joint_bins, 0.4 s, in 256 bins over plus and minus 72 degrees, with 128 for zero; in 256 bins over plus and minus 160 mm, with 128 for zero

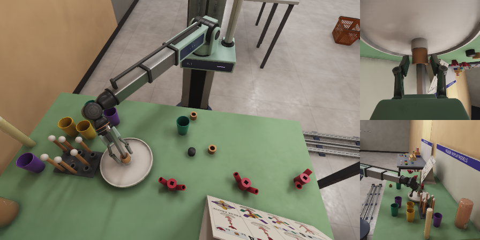R joints 31 89 168 166 43 -84 -84, 829 -289 81, 43 54 -72, -77 63 0, 52. Torso joints 668. Base. Camera 1118 -15 815, -57 -6 -82, -13 99 2

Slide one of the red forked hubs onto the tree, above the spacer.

131 133 114 114 126 123 130 137 128 128 128 128
